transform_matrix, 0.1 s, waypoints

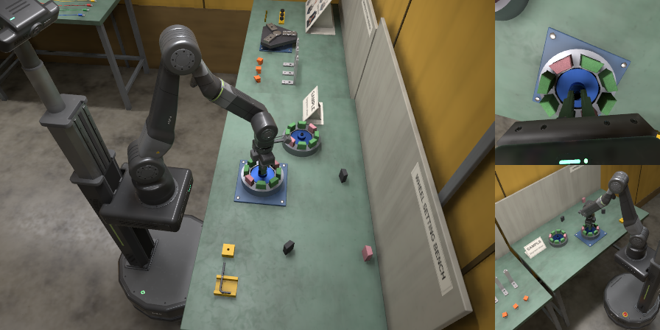R 460 102 945, 0 0 -100, 45 -89 0, 12. Base. Camera 508 -704 1949, -8 63 -77, 99 13 0
matrix: 0.892 0.452 0.004 0.460 0.452 -0.892 0.002 0.102 0.004 0.000 -1.000 0.945; gripper: 0.012
base: 0.000 0.000 0.000

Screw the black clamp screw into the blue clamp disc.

matrix: 0.982 0.187 0.004 0.462 0.187 -0.982 0.000 0.103 0.004 0.001 -1.000 0.945; gripper: 0.000
